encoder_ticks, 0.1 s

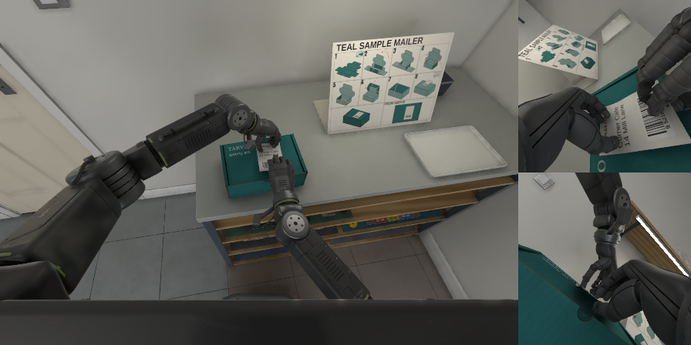R joints -6 11 -37 105 103 31 -99, 489 -38 102, 78 9 -62, 61 9 79, 9, tips 13 28 104, 18 50 105, 4 50 105, -10 49 102, -24 50 91. L joints 56 17 -69 73 64 -53 -14, 570 -26 95, 0 0 -100, -49 87 0, 30, tips 12 -18 104, 18 -60 105, 3 -60 105, -10 -61 103, -23 -63 92. Torso joints 851. Base. Head 0 57. Camera 122 1 647, 54 0 -84, 0 -100 0
1980,2178,1631,3246,3222,2403,921,9,13,28,104,18,50,105,4,50,105,-10,49,102,-24,50,91,2688,2237,1266,2874,2781,1447,1892,30,12,-18,104,18,-60,105,3,-60,105,-10,-61,103,-23,-63,92,851,0,0,2048,2047,2700

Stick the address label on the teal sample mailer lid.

1978,2179,1630,3250,3226,2404,917,16,13,22,104,18,53,105,4,53,105,-11,53,102,-24,55,91,2685,2234,1263,2867,2779,1449,1889,32,13,-17,105,18,-63,105,3,-63,106,-10,-61,103,-23,-63,92,850,0,0,2048,2048,2700
